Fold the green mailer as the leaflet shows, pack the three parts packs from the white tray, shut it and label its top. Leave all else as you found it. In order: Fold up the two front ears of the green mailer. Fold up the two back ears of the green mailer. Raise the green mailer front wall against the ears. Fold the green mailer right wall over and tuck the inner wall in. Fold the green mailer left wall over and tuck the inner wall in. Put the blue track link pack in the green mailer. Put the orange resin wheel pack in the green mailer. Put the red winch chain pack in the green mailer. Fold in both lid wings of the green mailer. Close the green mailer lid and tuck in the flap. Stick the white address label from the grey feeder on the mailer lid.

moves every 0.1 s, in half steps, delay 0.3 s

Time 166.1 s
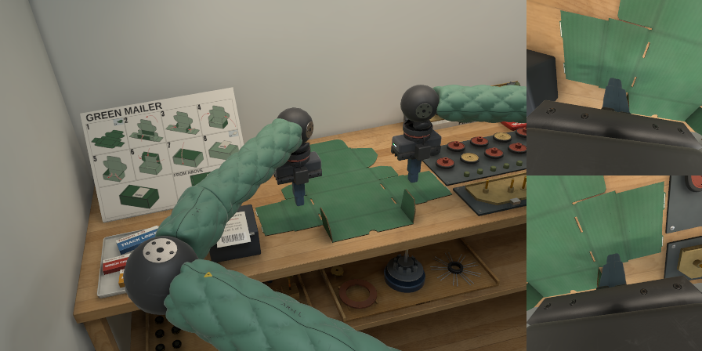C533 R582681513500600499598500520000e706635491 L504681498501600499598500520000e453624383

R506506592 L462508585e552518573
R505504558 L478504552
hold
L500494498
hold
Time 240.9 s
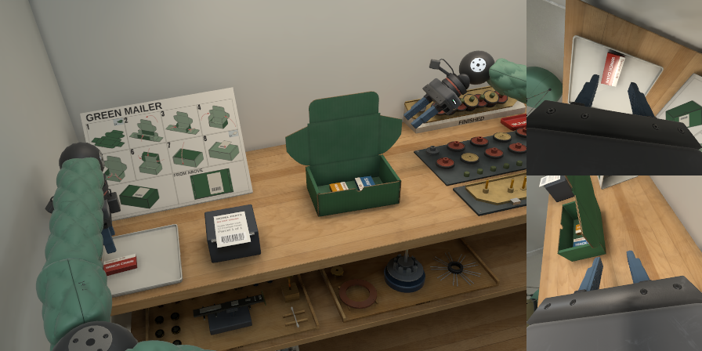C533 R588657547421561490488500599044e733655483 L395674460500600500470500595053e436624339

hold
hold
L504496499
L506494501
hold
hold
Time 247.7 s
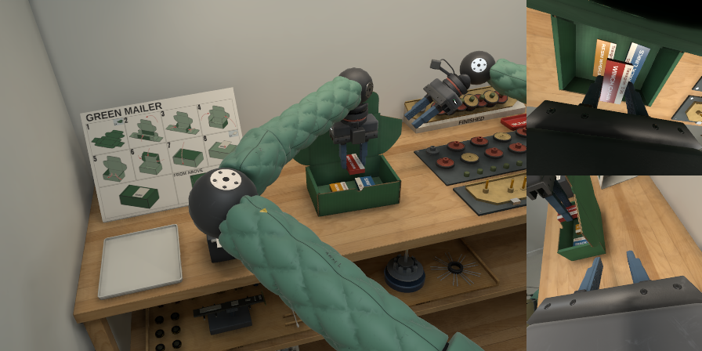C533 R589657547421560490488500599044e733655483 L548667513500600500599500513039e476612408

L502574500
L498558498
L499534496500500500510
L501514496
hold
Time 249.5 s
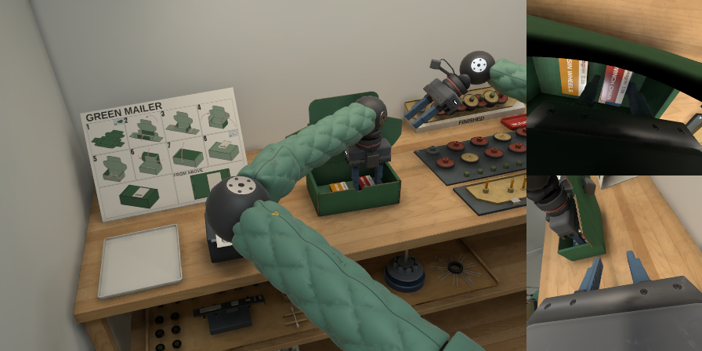C533 R588657547421560490488500599044e733655483 L553687515500600500599500513049e478621413

L459444486500512500500
L417462474500524500500
L392466470500532500500e450506451
L394466468500534500500e454504452
L400466469500532500500e459506456
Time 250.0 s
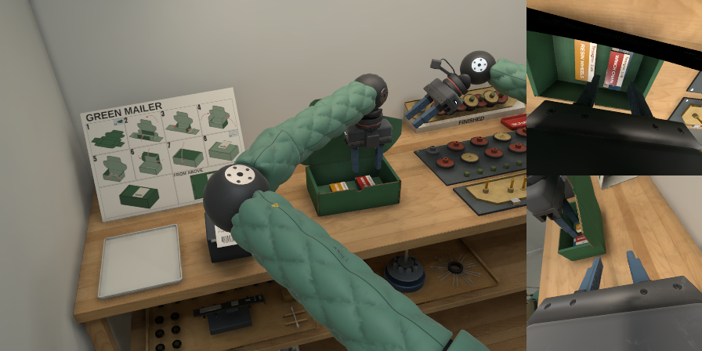C533 R589657547421560490488500599044e733655483 L551671514500600500600500509049e477614410

L402468470500532500500e461510457
L412472477502532498500e468512464
L425476487505532495500
L445482496507532493500
L462486504510534488497
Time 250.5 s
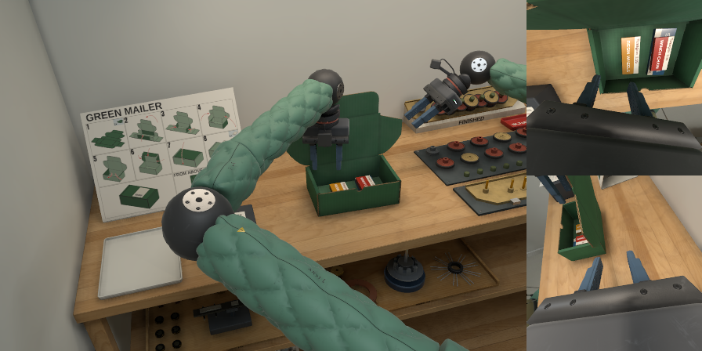C533 R589657547421560490488500599044e733655482 L521662505501600500597500476049e461614391

L475490508510534486500
L477488512512532486500
L477490512512532486500e494524499
L477490510512534486497
L477488510512534486500
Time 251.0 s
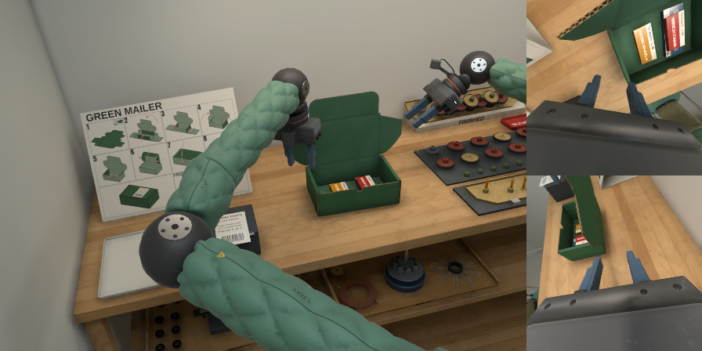C533 R588657547421560490488500599044e733655482 L509659506510599506586495450046e455618386

L477488510512532486500
L477490510512532486500
L477488510512534486497
L479490507512534488500
L479488507512532488500e507524517
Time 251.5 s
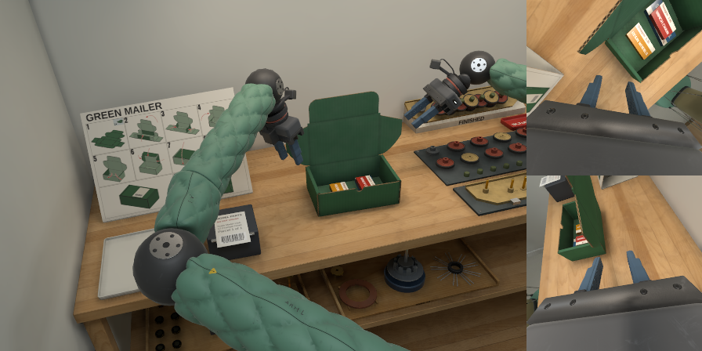C533 R588657547421560490488500599044e733655482 L503656509527596511564491423043e452625383

L479488507512532486500e510520523
L479488509512532486496
L479490509512532484500
L481490511511530482500
L486492516511524478500
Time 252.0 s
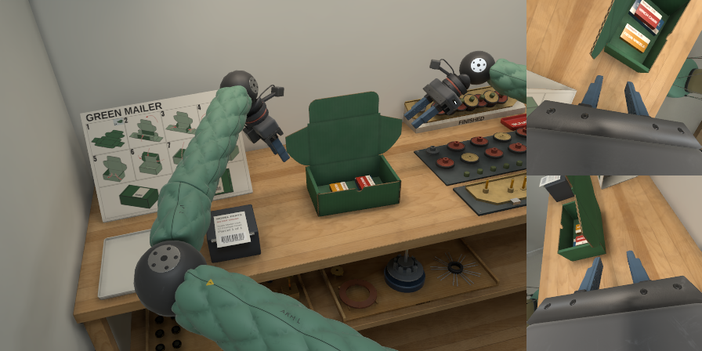C533 R588657547421561490488500599044e733655482 L497654512540591511539494408040e452630383

L493494519509516476496
L500498526508510471500
L505496532507504467500e526536541
L505498534507502465500
L507496531505500465500
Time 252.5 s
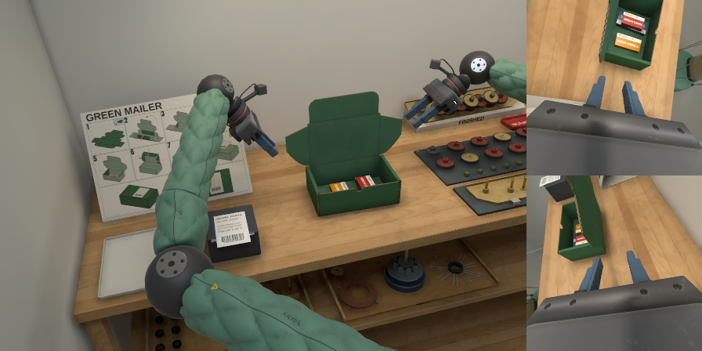C533 R588657547421561490488500599044e733655482 L493653516558581508515499401032e454637388

L505500519503500477500
L503498504501500492497
L504494497502500500497
L501496496500498500497
hold
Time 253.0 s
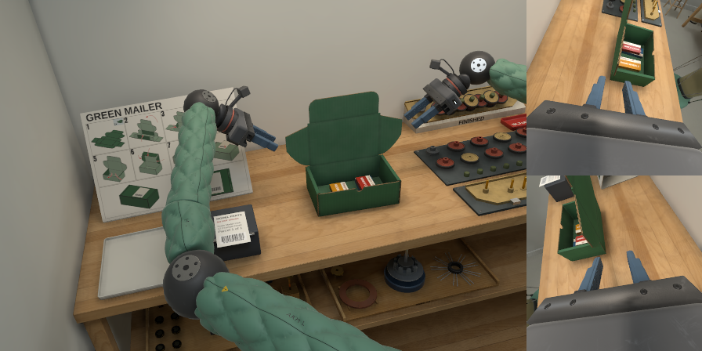C533 R588658547421561490488500599044e733655482 L494653525579560510513500401032e458645394

L500498498500500500500
hold
hold
hold
hold
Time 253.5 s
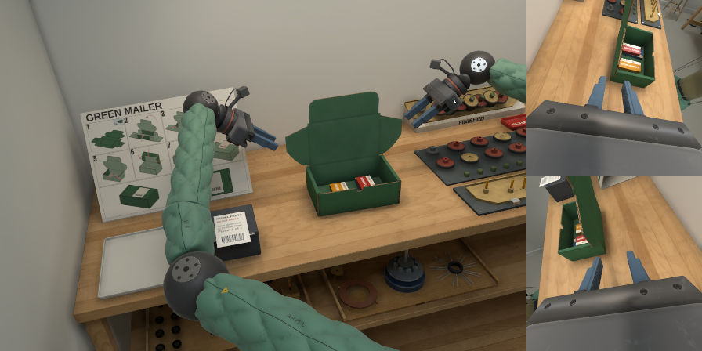C533 R588657547421560490488500599044e733655482 L494653525579560510513500401029e458646394

hold
L502498498
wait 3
R488496498500498500500 L540494500500500500497
R477494495 L580494504500498500500e515506522
R471494494 L599496509e520504525
R471494496 L595496510500500500496e525506529
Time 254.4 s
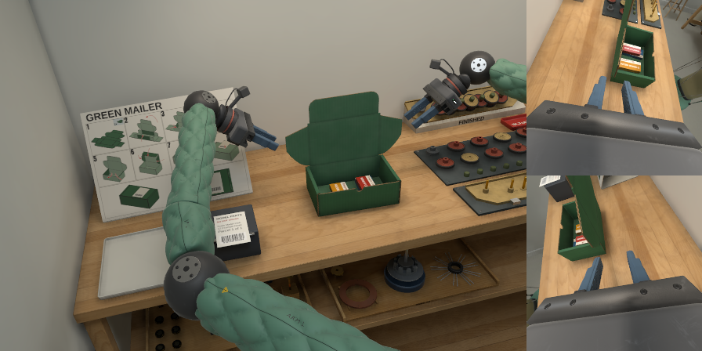C533 R588657547421560490488500599044e733655482 L495653525579560510513500401029e458646394

R471496494 L582496508
R473496494 L564496507500500500496
R473496494 L539496502
R473496494e467502511 L518496499
R481496495e475502508
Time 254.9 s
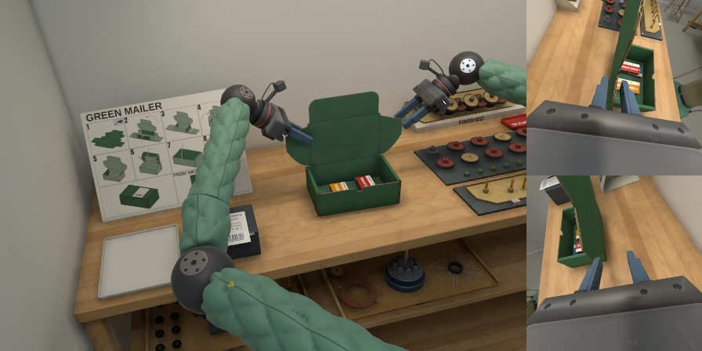C533 R581657546421560489487500599044e727655485 L519652527579560511513500401018e460646398

Re484504504
hold
L500496498502500500482
L500496498
hold
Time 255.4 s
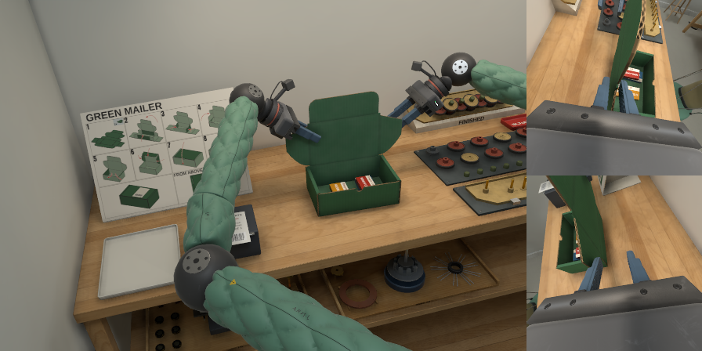C533 R576657546421561490487500599044e724654486 L522652528579560511514500401018e461646399

hold
R501496494500498500510
R500496472
R496496448
R487496439
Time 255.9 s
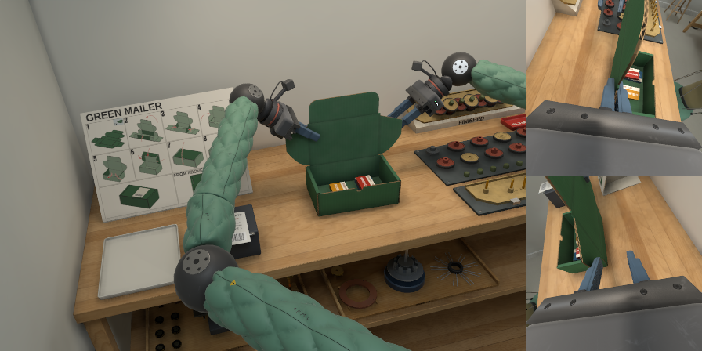C533 R576657546421560489487500599044e724654486 L522652528579560511513500401003e461647399

R473496443e488504504
R456496450e471498510 L502498498500496500500
R445496460500500500496e458502514
R445498470e454504515
R448498478500500502481e450506516
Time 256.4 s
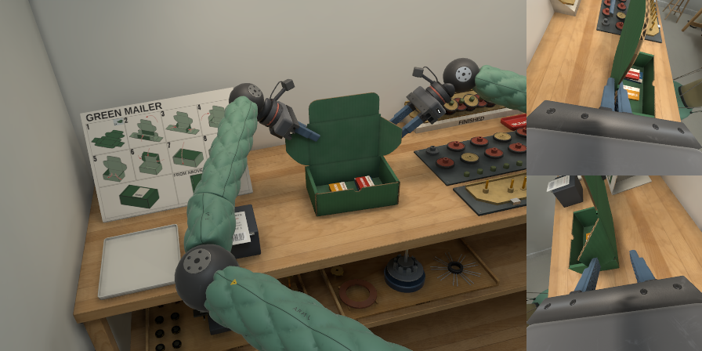C533 R573657534421561489486500599054e726654485 L522652528579560510512500401003e462647399

R454498491e448504516
R460498506500502500467
R468496517
R475496520
R486496512
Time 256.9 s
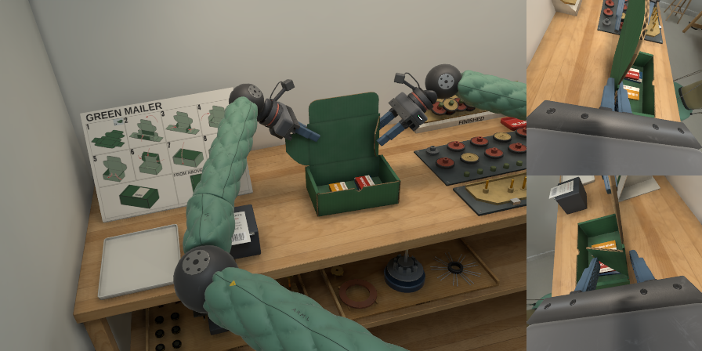C533 R559657528421560489486500599042e718653488 L522652528579560511514500401003e461647399

hold
R502496500
R502496500500500500479 L502496498500500500517
hold
hold
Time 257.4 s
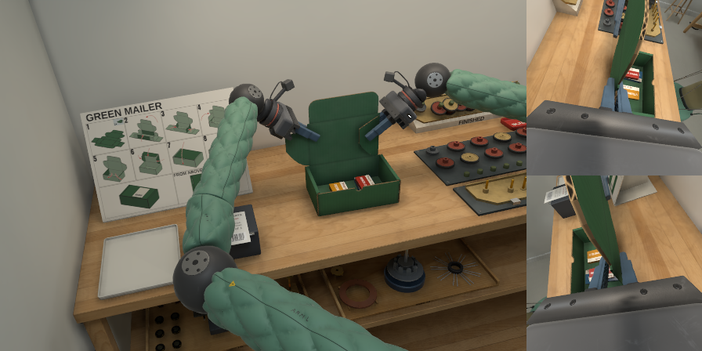C533 R555657532421560489487500599021e712652490 L522652528579560511514500401002e461647399

hold
L493498497500502500504
L458498492e505502503
L417498486500500500505e498502498
L398494483e495502495
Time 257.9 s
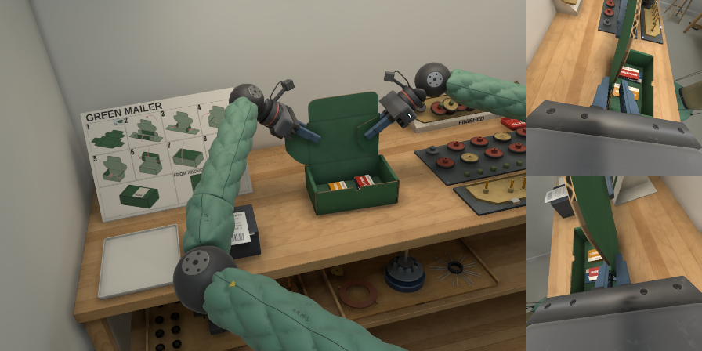C533 R555657532421561489486500599008e712652490 L522652528579560511514500401024e461647399

L409500485500500500507e500504502
L423514498e510506515
L441528511500500500507
L466522531
L485506545
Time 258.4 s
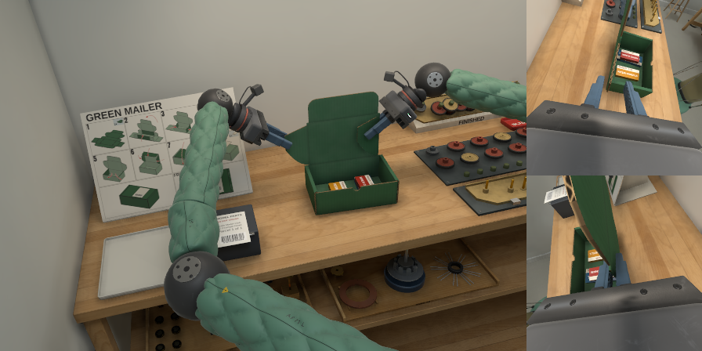C533 R555657532421560489486500599007e712652490 L500653525579560511514500401035e458646395

L506496538
L520496525
L536496513
L545496501500500502512e517502520
L539496476e495504491
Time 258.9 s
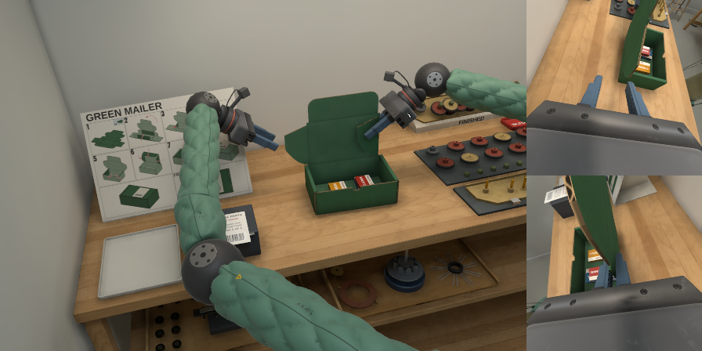C533 R555657532421560489486500599007e712652490 L494657534580560511514500401042e464646402

L527496451
L528496445
L541496453500500498500
L553496466
L559496475500500500496e500510500
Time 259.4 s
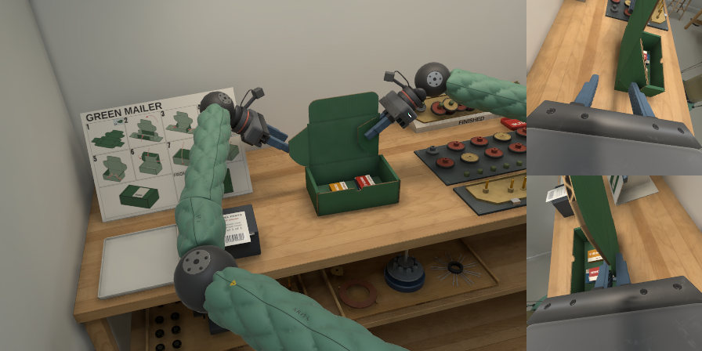C533 R555657532421561488485500599008e711653490 L504657527579561511514500401054e459648396

L558496485e508506511
L556496494500500500481e513504516
L549498505
L543496514500502500486
L534496523
